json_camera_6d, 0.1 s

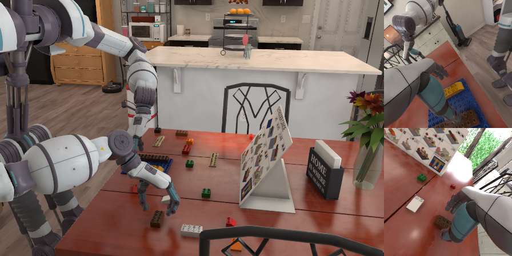R -112 258 1054, -1 93 36, 99 6 -14, 58, tips 21 19 153, 34 97 155, 9 97 154. L -234 111 1377, 2 93 36, 11 -36 93, 111, tips 21 7 153, 34 -123 154, 9 -126 154. Base. Camera 1452, 1 -93 -36
{"right": {"position": [-0.112, 0.258, 1.054], "rotation": [0.156, -0.356, 0.921, 0.988, 0.063, -0.143], "gripper": 0.058, "thumb": [0.021, 0.019, 0.153], "index": [0.034, 0.097, 0.155], "middle": [0.009, 0.097, 0.154]}, "left": {"position": [-0.234, 0.111, 1.377], "rotation": [-0.993, -0.020, 0.116, 0.115, -0.357, 0.927], "gripper": 0.111, "thumb": [0.021, 0.007, 0.153], "index": [0.034, -0.123, 0.154], "middle": [0.009, -0.126, 0.154]}, "base": [0.000, 0.000, 0.000]}

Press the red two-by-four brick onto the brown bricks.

{"right": {"position": [-0.112, 0.258, 1.054], "rotation": [0.156, -0.356, 0.922, 0.988, 0.063, -0.143], "gripper": 0.058, "thumb": [0.022, 0.019, 0.153], "index": [0.034, 0.096, 0.154], "middle": [0.009, 0.097, 0.154]}, "left": {"position": [-0.211, 0.100, 1.393], "rotation": [-0.999, 0.033, -0.042, -0.051, -0.359, 0.932], "gripper": 0.091, "thumb": [0.021, -0.005, 0.153], "index": [0.034, -0.112, 0.154], "middle": [0.009, -0.115, 0.154]}, "base": [0.000, 0.000, 0.000]}
